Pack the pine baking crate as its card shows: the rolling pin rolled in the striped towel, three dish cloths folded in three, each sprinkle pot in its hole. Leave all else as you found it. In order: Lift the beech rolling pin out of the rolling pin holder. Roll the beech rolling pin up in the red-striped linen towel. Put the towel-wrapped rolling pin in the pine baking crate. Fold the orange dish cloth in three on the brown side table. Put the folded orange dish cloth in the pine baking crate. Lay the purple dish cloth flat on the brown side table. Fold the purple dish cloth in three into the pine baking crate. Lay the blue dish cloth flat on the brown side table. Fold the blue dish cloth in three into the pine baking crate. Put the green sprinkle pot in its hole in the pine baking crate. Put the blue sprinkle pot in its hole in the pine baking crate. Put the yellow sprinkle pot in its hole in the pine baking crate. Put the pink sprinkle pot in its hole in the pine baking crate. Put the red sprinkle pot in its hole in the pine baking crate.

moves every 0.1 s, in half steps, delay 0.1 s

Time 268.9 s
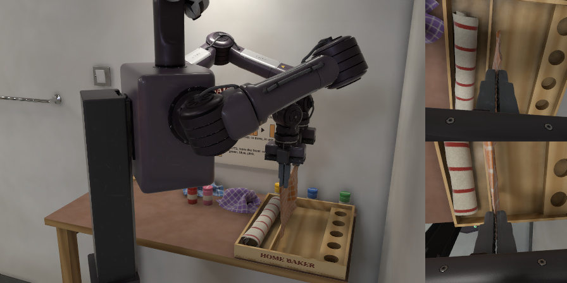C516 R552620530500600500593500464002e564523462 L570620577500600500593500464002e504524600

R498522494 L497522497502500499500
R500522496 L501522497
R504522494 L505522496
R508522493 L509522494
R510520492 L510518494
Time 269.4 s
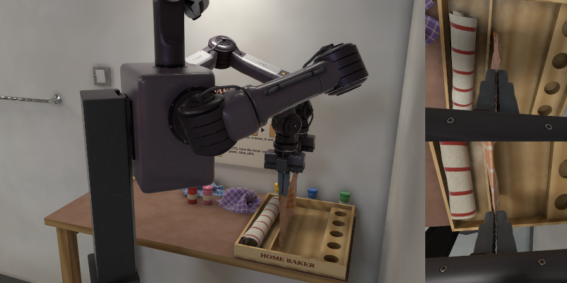C516 R552627529500600500593500464002e565527462 L570627576500600500593500464002e506527600

R512516491 L510516494
R512516491 L512516493
R513516490 L514516492
R513516490498500501500e501504502 L514516492
R515516490 L514514492
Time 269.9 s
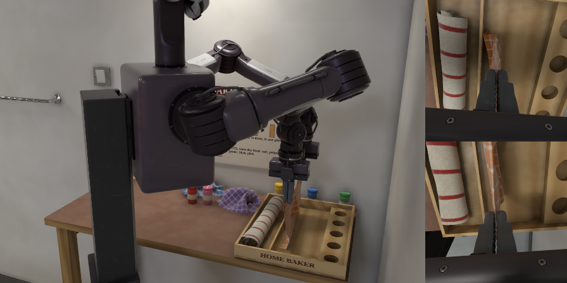C516 R556632528500600500593500464002e566530462 L574632575500600500593500464002e510531597

R518516491 L516514491
R516514491 L516514491
R515514490 L516514491
R515514490 L516516491
R515516490 L516516491
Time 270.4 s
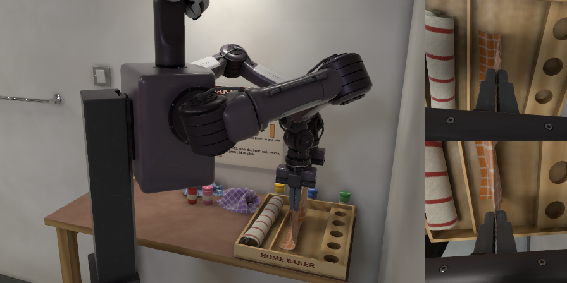C516 R561637526500600499593500464002e567531461 L579637573500600500593500464002e515534594

R515516490 L514514492
R515516490 L514514492
R514516492 L515514494
R514516492 L515516494
R513516490 L514516492
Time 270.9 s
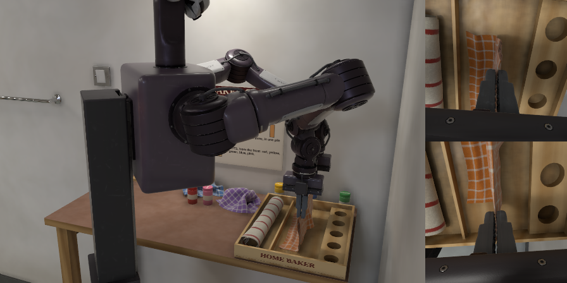C516 R565642524500600500593500464002e568534460 L584642571500600500593500464002e519538589

R515516490 L514514492e517526483
R516516491 L514516492e517532483
R514514492 L515516494
R513514490 L515514494
R515514490498500494500 L514514492500498494500
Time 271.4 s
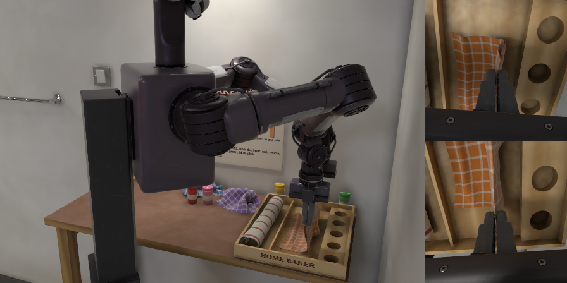C516 R570646522500600500593500464002e568537459 L589647569500600500593500464002e523543585

R514514492496500491500 L514512492498498490500
R505512496497500488500 L506512498496500489500
R497512499497500488500 L496514501496502489500
R489514500496500489500 L489514504496500489500
R484514502496500489500 L484512504497500488500
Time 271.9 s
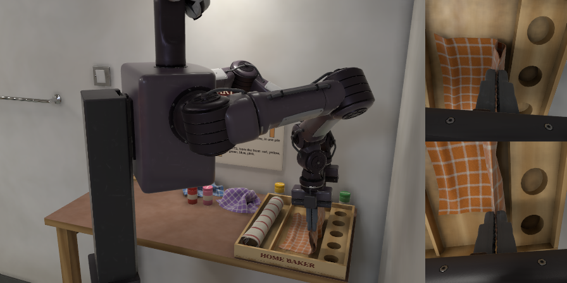C516 R573651521507600497593492464002e568539462 L591651568507600497593492464002e521546588

R480514504496500489500e487504533 L481512506497500488500
R478514504496500491500 L479512506496500491500
R478512504496500491500 L477512507496500491500
R478514504496500491500 L479514506496500489500
R480514504496500489500 L481514506497500488500
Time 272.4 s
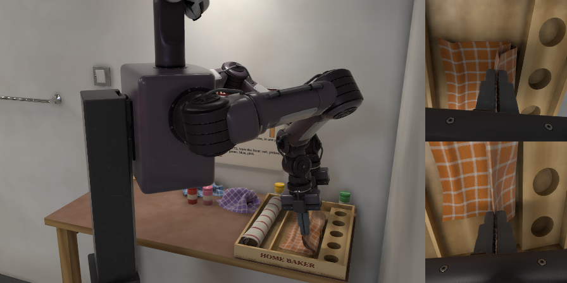C516 R568655523517598493592482465002e565540470 L587655570517598494592482465002e514548597

R482514503496500489500e489524526 L483514505498500490500
R484514502496500491500e493534520 L483514505496500491500
R484514502496502491500e491532521 L483514505496500491500
R484514502498500490500e485522528 L484514504497500488500
R484514502497500488500e481516529 L483514505497500488500
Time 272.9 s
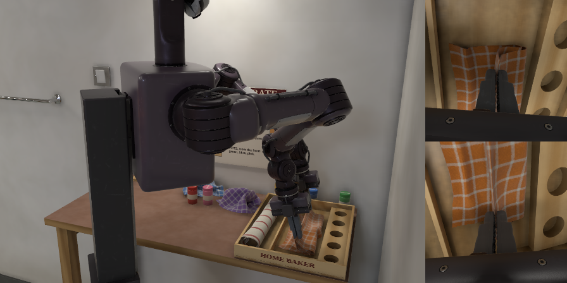C516 R564659525526596489589472465002e562547477 L582659572526596490590472466002e506550604

R482512503496500489500e483522528 L484512504496500491500
R484512502496500491500e485530521 L484510504496500491500
R486514502497500493500e486530519 L486512503498500490500e476524514
R487512501497500493500e488526513 L487512501499500492500e472524516
R491506499498500494500 L492506501498500494500
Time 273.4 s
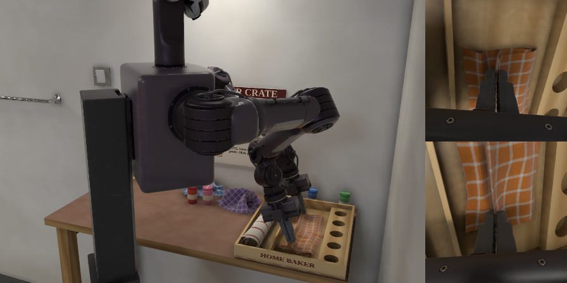C516 R560663526535593486587462467002e558553484 L578664574535593487586463467002e499554610

R495502498499500496500 L494502502499500496500
R497502497
hold
hold
hold
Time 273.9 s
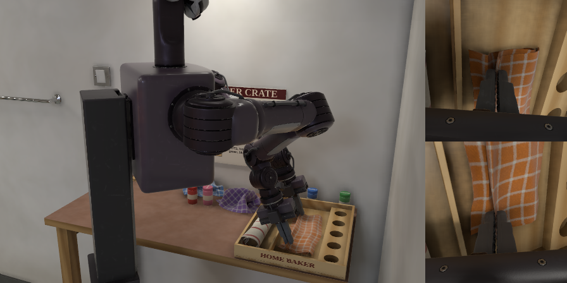C516 R559665527538591485585460467002e557555485 L577665574538591485585460467002e496556611

R497498497 L497498499
R493498499 L494498500
R491498499499500498500 L492498501501500497500
R489498500 L492498501
R489498500501502497500 L490498502499500498500
R492498501501502497500 L489498500
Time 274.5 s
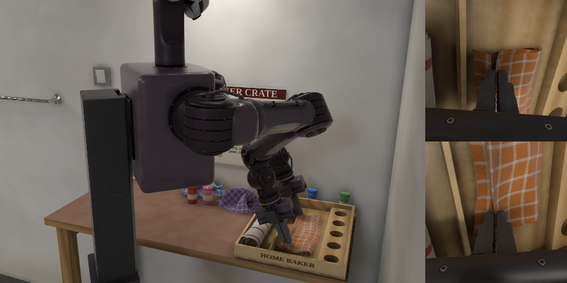C516 R557665527538591485585459468002e556556487 L575665575539591486585459467002e494556612

R493500499499500498500 L491498499499500498500
R493500499
L497498499
hold
hold
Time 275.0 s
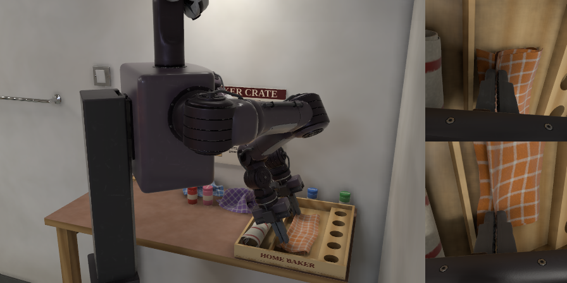C516 R555665528539591485584458467002e554556488 L574665575539591485585458467002e492556613

R499498496500500500522 L499498498500500500522
hold
hold
hold
hold
hold
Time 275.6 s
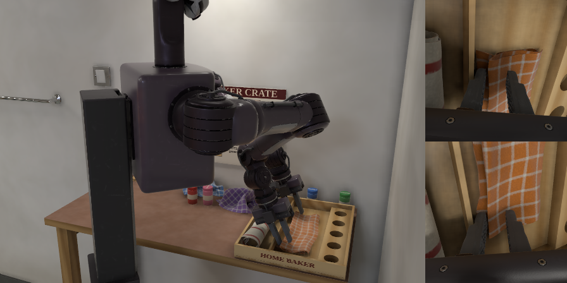C516 R555665528539591485585458467024e555556488 L574665575539591485585458467024e492556613

R499498498
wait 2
R497496499 L497496497
R496492500 L493492499
R494484500 L489486500503500501500
R489480500501500504500 L487480501503500503500
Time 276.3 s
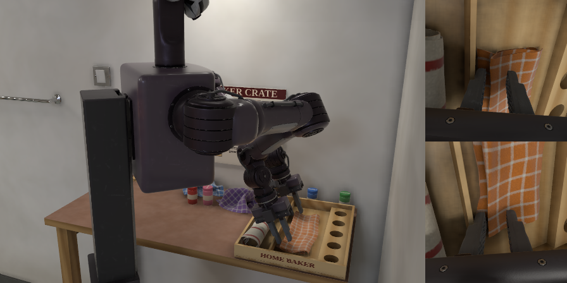C516 R555664528539591485585458467024e554556488 L573664575539591485585458467024e492556613

R487478501502500506500 L488478503502500506500
R487478501502500506500 L486478503502500506500
R489478500503500507500 L489478500503500507500
R493478499504500509500 L494476500504500509500
R497480497504500511500 L497476499504500511500
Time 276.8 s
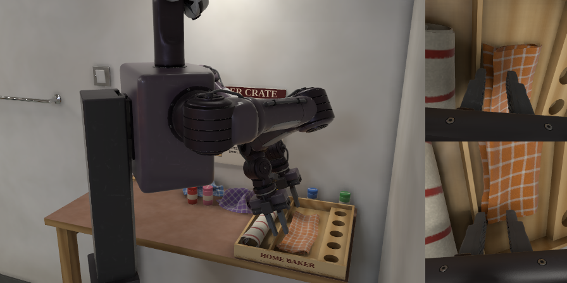C516 R552658529534593487587464466024e557553486 L570658577534593487587464466024e490552614

R497478497505500513500 L499476498505500513500
R497476497504500511500 L497476499505500513500
R495478498504500511500 L496476500504500511500
R492478497504500511500 L496476500504500511500
R495476498504500511500 L496476501504500511500
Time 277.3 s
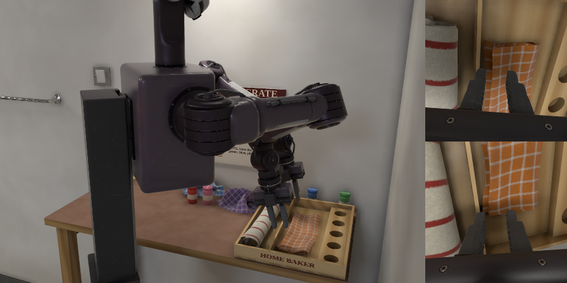C516 R551652529523597491590475465024e561549478 L570652577523597491590475465024e494548612

R496476495503500514500 L498474501505500513500
R498476494504500511500e512484476 L498476501505500513500
R498482494503500507500 L499480498503500507500
R497488497502500506500 L497488499501500504500
L496494500
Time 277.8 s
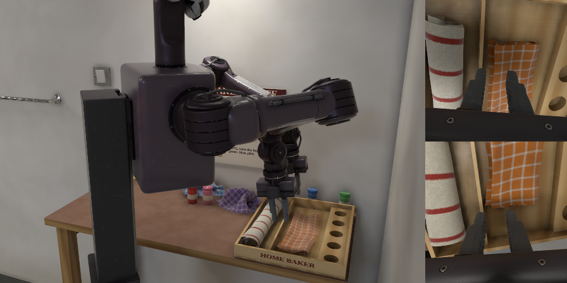C516 R551646529514599495592485464024e565545472 L570646578514599495592485464024e499544609

L497496499501500502500
hold
hold
hold
hold
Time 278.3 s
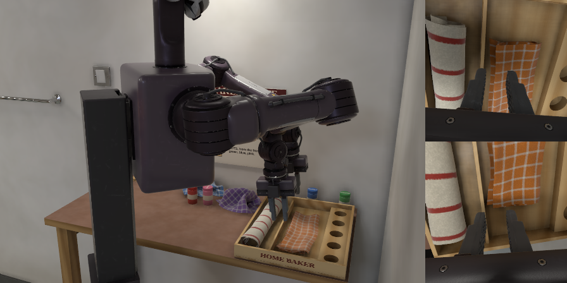C516 R551646529513599495592486464024e565545471 L570646578513599495592486464024e500544609

R502496499500498500506 L496498500500496500506
R504496500500494500500 L492496501500492500500
R512496502501486502500 L486492502501488502500e498494501
R517494504500480504500 L480488504500482504500e496494501
R522492506500476504500 L477486507500476504500e488496507
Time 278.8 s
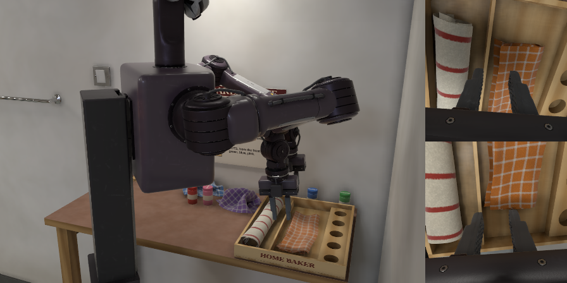C516 R553645529512599496595487472030e565544470 L567645579512599496595487471030e498543609

R525492507500474504500 L475484508500472504500e486498508
R525492509500472504500 L471484509500472504500e484496509
R525494509500472504500 L471484507500472504500
R525494507500472504500 L473484509500472504500
R525492507501472504500 L473484507500472504500
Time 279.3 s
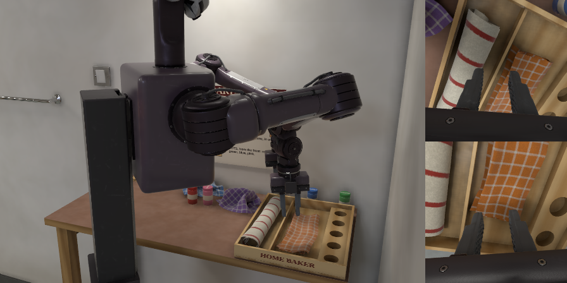C516 R560644532509600498600491497030e566542469 L560641582509600498600491498030e493542612

R525490507501472504500 L473484507500472504500
R525492507500472504500 L471484507500472506500
R525492507500472504500 L473484509500472506500
R525492507500472504500 L473484509500472504500
R526492507500472504500 L473482507500472504500
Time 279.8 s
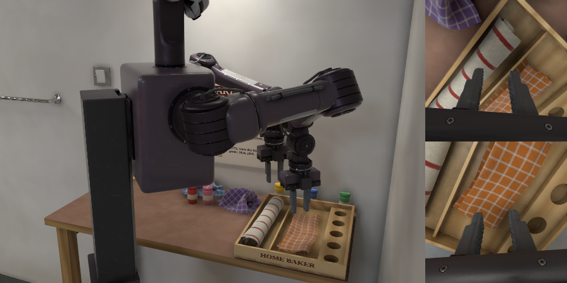C516 R567642535504600500597496525030e566539469 L553637585504600500597496525030e488542614

R525492507500474504500 L473484507500472504500
R521494504500476504500 L474486506500476504500
R517494504501478502500 L478488504500480504500
R512494504501486502500e493494514 L486490502499484503500
R506496500501492502500 L489494500501490502500
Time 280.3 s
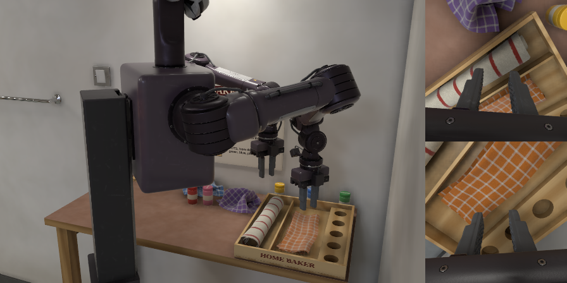C516 R574640537501600500588499547030e565538470 L547633587501600500588499547030e483541616

R504498499500496500500 L494496500
hold
hold
hold
B500499503
L499498496 B500498511
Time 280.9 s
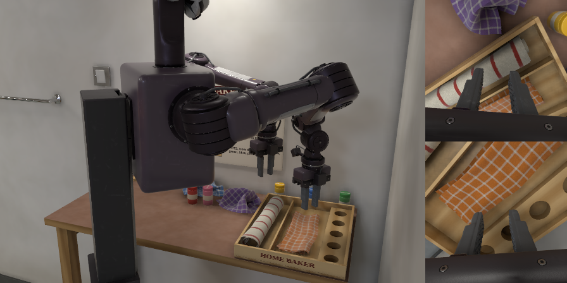C516 R574640538500600500587500549030e564537471 L546633588500600500587500549030e482541617

B500496523
B501494535
B501491546
B501489555
B501488562
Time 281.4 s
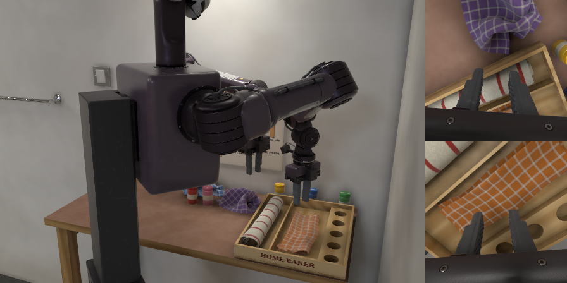C516 R569640549500600500580500560030e566537480 L534633595500600500580500560030e470541616

B502488568
B502487572
B502486574
B502486574
B502487572
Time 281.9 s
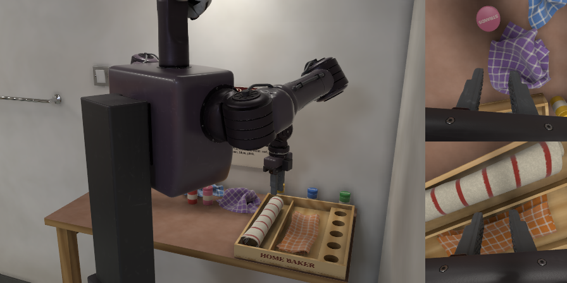C516 R552640569500600500561500579030e568537501 L506633604500600500561500580030e439541607

B501488568
B501489562
B501490555
B501492545
B501494534
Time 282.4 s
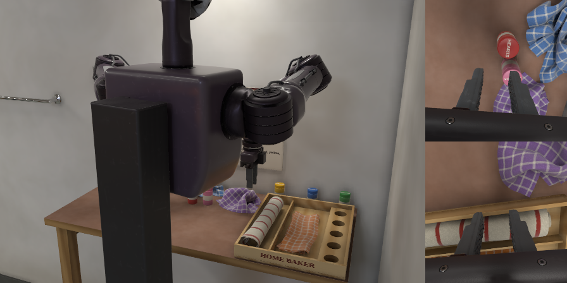C516 R532640583500600500540500592030e564537522 L479633606500600500540500592030e413541592

B500496523
B500498511
hold
hold
hold
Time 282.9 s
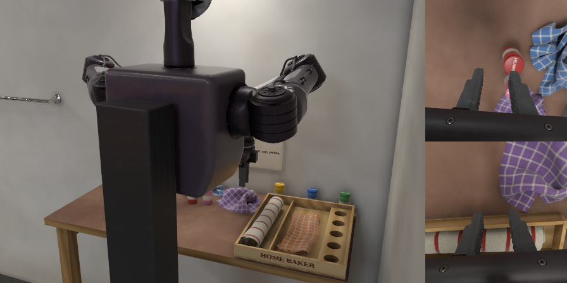C516 R527640585500600500535500594030e562537528 L473633605500600500534500594030e406541586

hold
R504500500500498500500
R510502504500494500500
R519508510500488500500
R526514516500482500500
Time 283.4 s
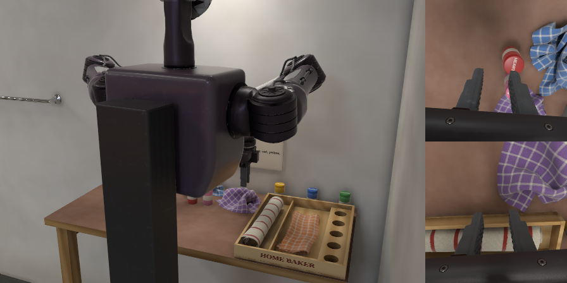C516 R529641587500600500532500595030e562537528 L473633605500600500534500594030e406541586

R527520519501478502500
R529524519502476499500
R521526515502476499500
R514528514500480500500
R510532513500488500500e487540512
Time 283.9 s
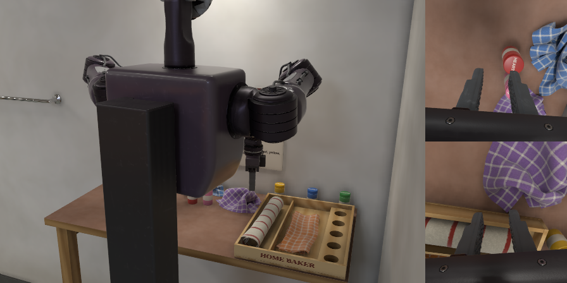C516 R536648592500600500511500599030e560540530 L473633605500600500534500594030e406541586

R506536509e488552509
R504536505e490548508
R503532503e489538504 Le504502505
R502522499
R501512497
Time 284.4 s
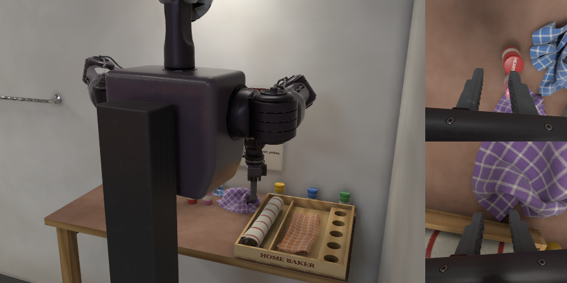C516 R537657595500600500508500600030e557551531 L473633605500600500534500594030e406542586

hold
hold
R501498497
hold
hold
R500502496
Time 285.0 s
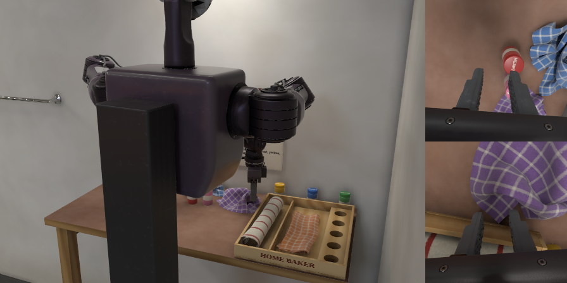C516 R537659595500600500507500600030e556552532 L473633605500600500534500594030e406541586

R500506496
R501512497e491524499
R501518497e489530500
R501524497
R499526498503500501500
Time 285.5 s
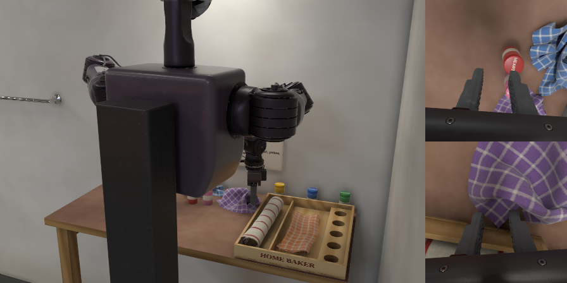C516 R537662595500600500508500600030e556556532 L473633605500600500534500594030e406541586

R498524501
R500520500
R499514496e486524502
R500508496e491524499
hold
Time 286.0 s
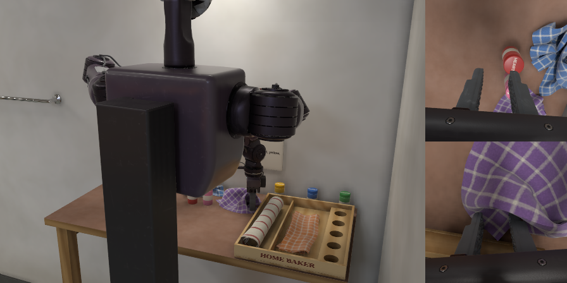C516 R537668596500600501507499600030e553561532 L473633605500600500534500594030e406541586

hold
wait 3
R500500496
R500502496
R500502496
R500502496
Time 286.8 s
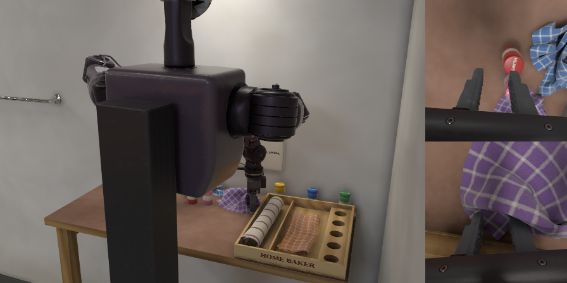C516 R537669596500600501508499600030e553563531 L473633605500600500534500594030e406541586

hold
R500502496
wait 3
R500502496
hold
hold
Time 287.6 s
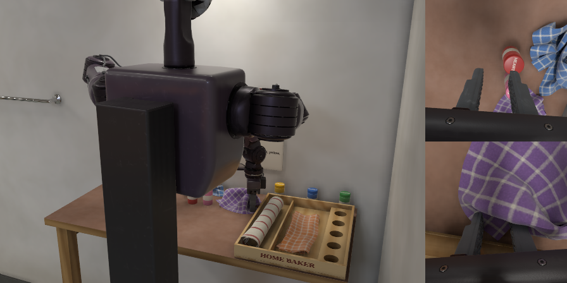C516 R537670596500600501508499600030e553563531 L473633605500600500534500594030e406541586

R500504496
hold
hold
R502502495500500500495
hold
R500504496
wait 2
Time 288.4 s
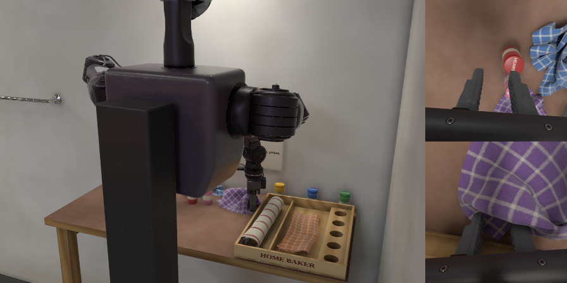C516 R537670596500600501507499600029e553563531 L473633605500600500534500594030e406541586

R501502493497500499495
hold
R500502494500500500495
hold
R500502494500500500495
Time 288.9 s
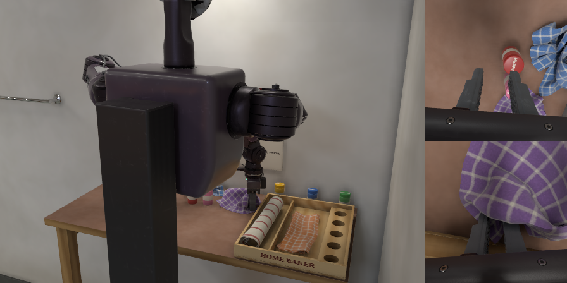C516 R537670596500600501508499600015e553564532 L473633605500600500534500594030e406541586

hold
R500504496500500500497
hold
R501504493500500500497
hold
